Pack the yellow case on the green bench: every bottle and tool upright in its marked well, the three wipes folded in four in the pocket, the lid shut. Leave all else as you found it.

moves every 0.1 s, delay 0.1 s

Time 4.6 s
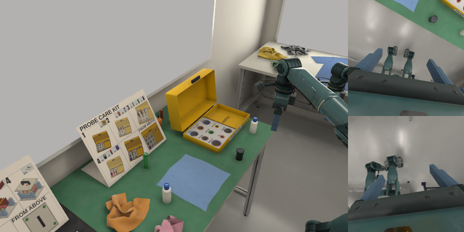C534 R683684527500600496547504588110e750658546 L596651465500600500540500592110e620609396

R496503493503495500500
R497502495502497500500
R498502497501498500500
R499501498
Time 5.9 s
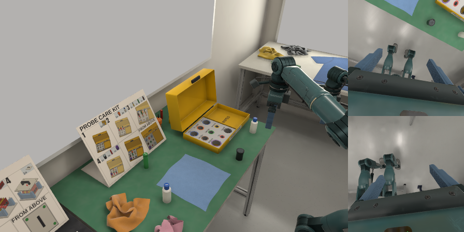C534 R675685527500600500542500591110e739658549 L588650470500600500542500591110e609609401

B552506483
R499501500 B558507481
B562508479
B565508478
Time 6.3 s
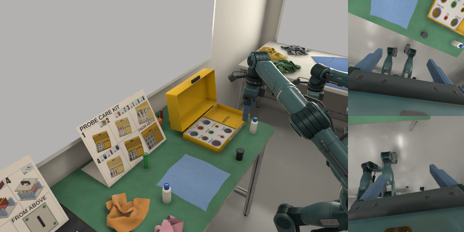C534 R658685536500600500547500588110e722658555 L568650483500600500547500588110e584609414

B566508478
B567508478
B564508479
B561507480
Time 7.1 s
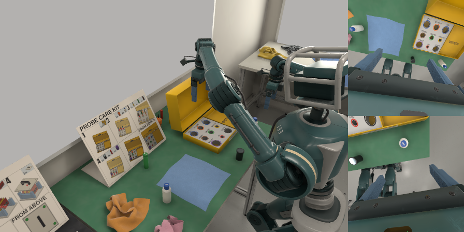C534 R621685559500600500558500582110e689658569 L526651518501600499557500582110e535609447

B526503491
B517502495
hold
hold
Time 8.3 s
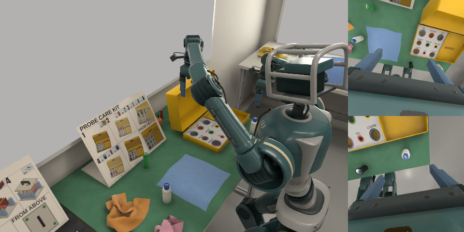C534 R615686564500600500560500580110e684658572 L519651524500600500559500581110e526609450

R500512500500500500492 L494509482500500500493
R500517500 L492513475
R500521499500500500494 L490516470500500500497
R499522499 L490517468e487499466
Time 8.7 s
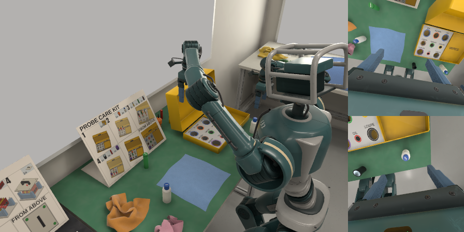C534 R615692564500600500560500580095e687658570 L516656515500600500559500581100e520609439

R499524500500500500494 L489517467500500500496e488500466
R500524500 L489517467e488503466
R499524500500500501494 L489518466500500500496e489505467
R499524500 L489518466e490506467
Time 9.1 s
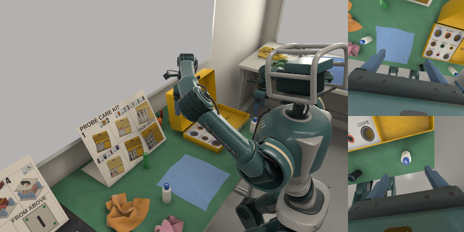C534 R615703564500600500560500580083e689657568 L511664500500600500559500580092e515610423

R500524500500500500494 L489517467499500500496e492508468
R500524500 L489517467e493509469
R499524500500500500494 L489518466500500500496e494511467
R499522500 L489517466e495512467
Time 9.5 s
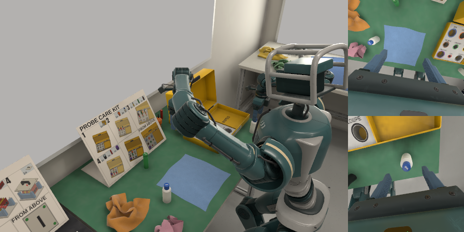C534 R615714564500600500560500580071e689657568 L507672485500600500560500580084e512614409

R499521500500500501497 L489518466500500500496e496513468
R500518500 L489518467
R500514500500500500500 L490518467499500500497
R500509500 L489518466e496525468
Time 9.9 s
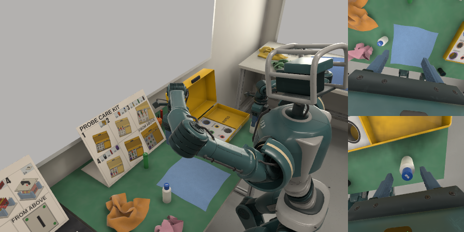C534 R615723564500600500560500580066e689657568 L502680470500600501560499580077e510621394

R499505500 L489517467500500500496e495532467
R500502500 L489517467
R500501500 L490517468
L492514474
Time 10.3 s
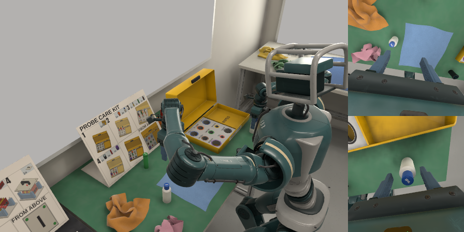C534 R615725564500600500560500580066e688658569 L497688455501600501560499580073e509633380

L493511480499500501497e502521483
L495508486
L497505491
hold
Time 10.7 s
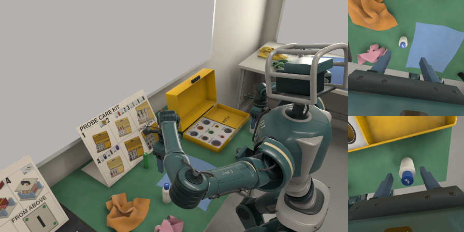C534 R614725564500600500560500580066e688658569 L495692447500600500560500580070e510640374

L500500499
hold
hold
R500501501500500500491
R499502503500500500484
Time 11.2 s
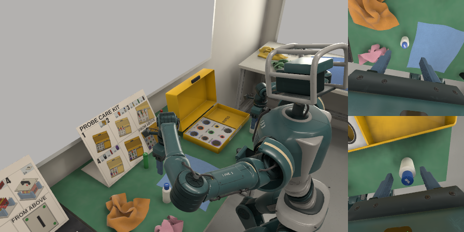C534 R614725564500600500560500580062e688658569 L495693447500600500560500580070e511640374

R499503504
R499503504
R500502502
hold
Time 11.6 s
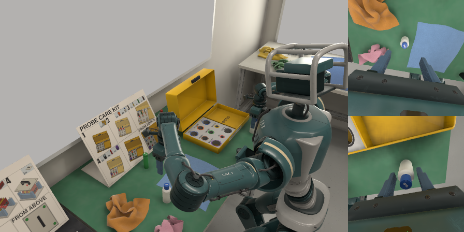C534 R614726566500600500560500580050e688658569 L495693447500600500560500580070e511640374

hold
hold
R500500500500500500496
hold
R500500500500500500496
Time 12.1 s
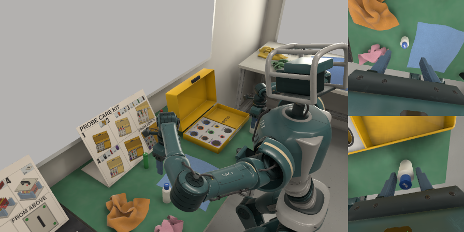C534 R614726566500600500560500580046e688658569 L495693447500600500560500580070e511640374

hold
R500500500500500500496
hold
R500500500500500500496
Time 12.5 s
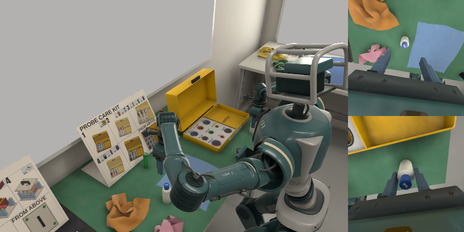C534 R614726566500600500560500580039e688658569 L495693447500600500560500580070e511640374

hold
R500500500500500500496
hold
R500500500500500500496
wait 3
R500497500
R500492500
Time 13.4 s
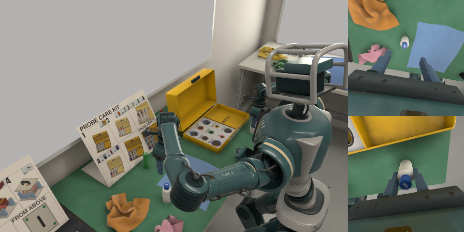C534 R614726566500600500560500580035e688658569 L495693447500600500560500580070e511640374

R500485500
R500478500
R499470501
R498465502
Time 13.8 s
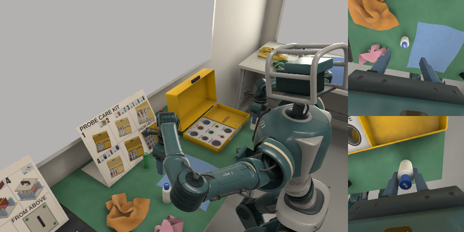C534 R614716566500600500560500580035e689657568 L495693447500600500560500580070e511640374

R490467503
R479472505500500499500
R469483506
R463493507
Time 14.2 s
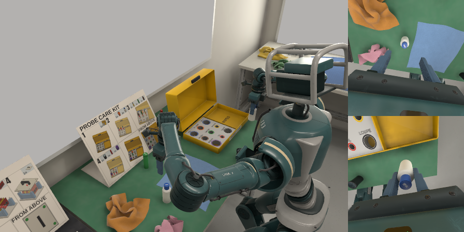C534 R605704568500600499560500580035e679662575 L495693447500600500560500580070e511640374

R461499508501500500500
R460500508e458512516
R461500508e458510511
R461499508e458510508
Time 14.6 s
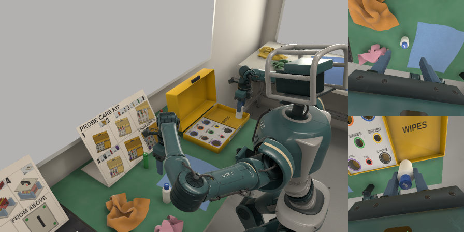C534 R588704571501600500560500580035e659669583 L495692447500600500560500580070e511640374

R460501508e460507506
R460501508e462502504
R461500508501500501500e466494503
R461500508e466491501
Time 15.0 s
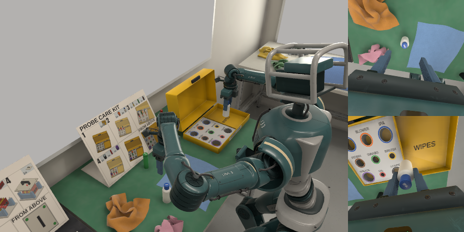C534 R571705575501600500560500580035e642669585 L495693447500600500560500580070e511640374

R461500508e466491499
R462501507e467493497
R468506506
R475510505
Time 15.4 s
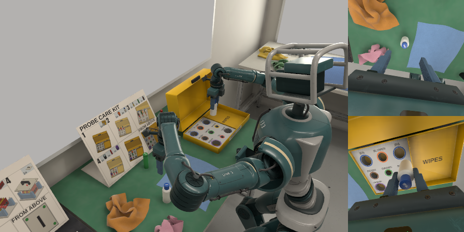C534 R555706578501600500560500580035e627667584 L495693447500600500560500580070e511640374

R485514504
R494515502
R499514500
R500511500
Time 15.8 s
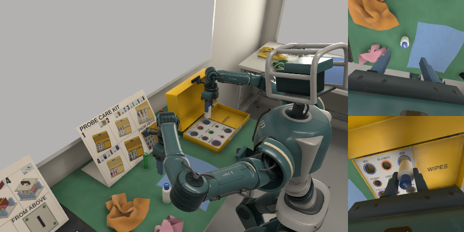C534 R551712579500600500560500580035e624669583 L495693447500600500560500580070e511640374

R501507500
R501504500
R500502500
hold
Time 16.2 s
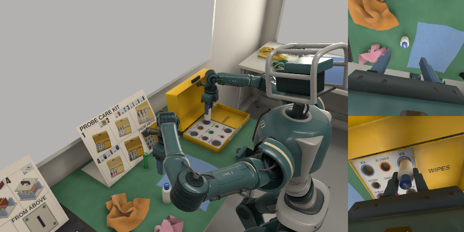C534 R551715579500600500560500580035e624670583 L495693447500600500560500580070e511640374

hold
R500500500
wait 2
R500501499
R499503499
R499504499
R499505499
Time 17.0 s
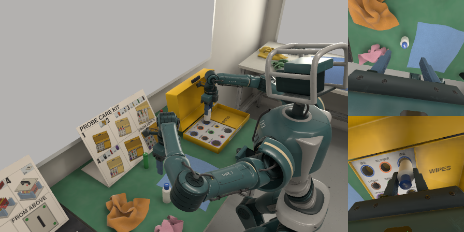C534 R550716579500600500560500580035e624671583 L495693447500600500560500580070e511640374

R499506498
R499505498
R499504498
R499503499
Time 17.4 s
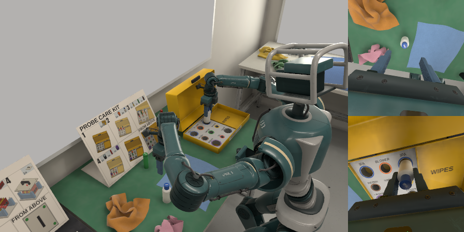C534 R550718578500600500560500580035e624672582 L495693447500600500560500580070e511640374

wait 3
R500500500
R500501500
R500502500
R500503500
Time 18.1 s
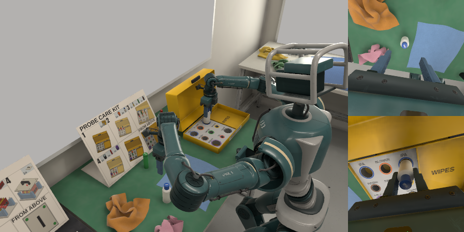C534 R550719578500600500560500580035e624672582 L495693447500600500560500580070e511640374

R500504500
R500505500
R500506500
R500506500
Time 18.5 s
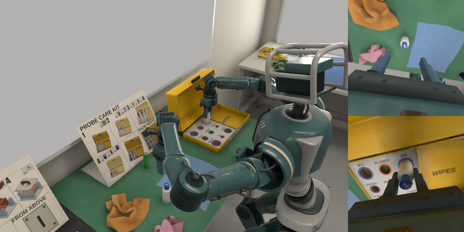C534 R550721578500600500560500580035e624673582 L495693447500600500560500580070e511640374

R500506500
R500506500
R500506500
R500506500
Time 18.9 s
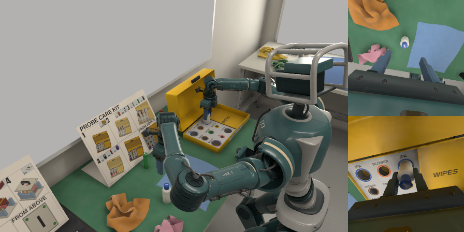C534 R550724578500600500560500580035e624674582 L495693447500600500560500580070e511640374

R500505500
R500504500
hold
R499501500
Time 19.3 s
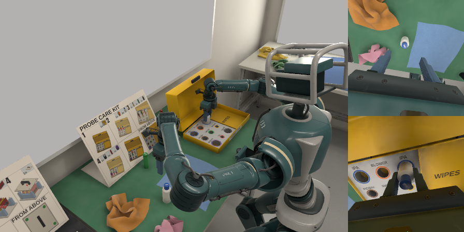C534 R550726578500600500560500580035e624675582 L495693447500600500560500580070e511640374

hold
hold
hold
R500500500500500500517
hold
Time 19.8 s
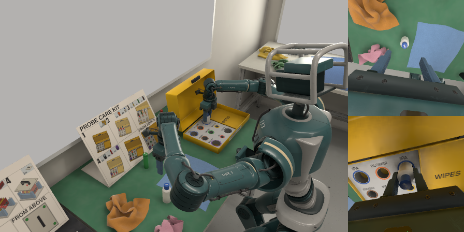C534 R550726578500600500560500580035e624675582 L495693447500600500560500580070e511640374

hold
hold
hold
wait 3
R500498500
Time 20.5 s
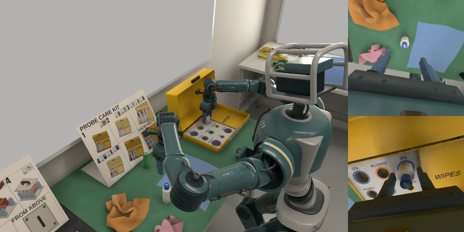C534 R550726578500600500560500580052e624675582 L495693447500600500560500580070e511640374

R500494500
R500489500
R501485500
R501480499
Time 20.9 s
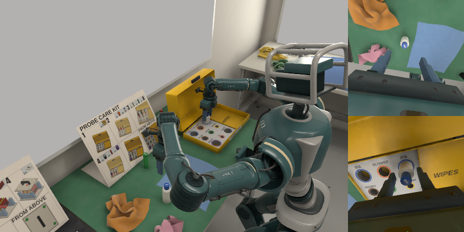C534 R550722578500600500560500580052e624673582 L495693447500600500560500580070e511640374

R501476500
R502475501
R503473501500500500509
R507470503502500502500
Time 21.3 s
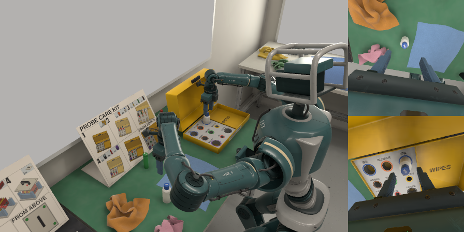C534 R550710578500600500560500580054e624669583 L495693447500600500560500580070e511640374

R511467506503500504517
R515465507504500505500
R517465508504500506512
R517465509504500506500
